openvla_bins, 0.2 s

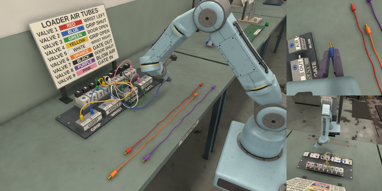R 127 -81 1065, 51 29 81, 72 38 -58, 12. Base. Camera 1472, -3 -82 -57

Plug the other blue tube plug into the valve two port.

114 109 110 113 135 153 0 128 128 128
